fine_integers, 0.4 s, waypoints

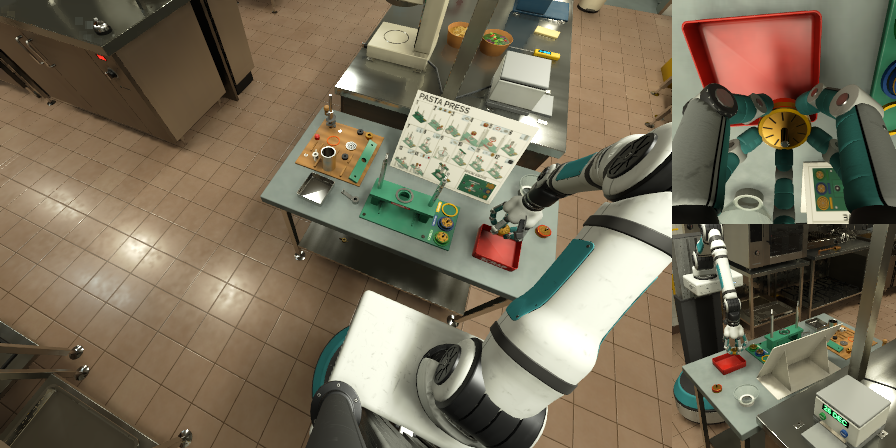R 603 -127 104, 0 0 -100, 86 51 0, 42, tips 0 -29 147, 28 -9 146, 18 24 147, -17 24 147, -27 -8 147. Base. Camera 2 212 890, 43 19 -88, 41 -91 0
60265,-12725,10372,15569,27262,-65,4233,0,-2889,14672,2848,-904,14643,1751,2390,14679,-1694,2351,14658,-2718,-842,14662,0,0,0

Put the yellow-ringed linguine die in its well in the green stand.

66183,2159,8495,14218,28087,-10,2802,0,-1894,14244,1614,-552,14104,985,1232,14136,-954,1303,14119,-1417,-478,14058,15,13,0
